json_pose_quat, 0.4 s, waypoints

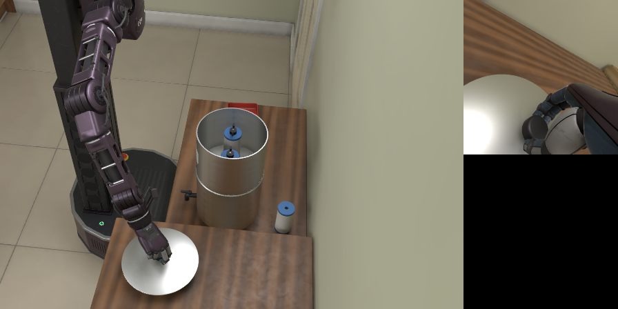R 291 -656 73, 0 0 -100, 77 -63 0, 25, tips 13 21 104, 20 59 105, 5 58 105, -8 36 47, -18 35 43. Base. Camera 520 -1445 1368, -4 67 -74, 99 11 4
{"arm": {"position": [0.291, -0.656, 0.073], "rotation": [0.002, -0.904, -0.427, 0.000], "gripper": 0.025, "thumb": [0.013, 0.021, 0.104], "index": [0.020, 0.059, 0.105], "middle": [0.005, 0.058, 0.105], "ring": [-0.008, 0.036, 0.047], "little": [-0.018, 0.035, 0.043]}, "base": [0.000, 0.000, 0.000]}

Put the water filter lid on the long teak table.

{"arm": {"position": [0.289, -0.656, 0.044], "rotation": [0.002, -0.906, -0.422, 0.001], "gripper": 0.010, "thumb": [0.015, 0.051, 0.092], "index": [0.018, 0.041, 0.100], "middle": [0.005, 0.044, 0.099], "ring": [-0.008, 0.035, 0.048], "little": [-0.018, 0.034, 0.044]}}
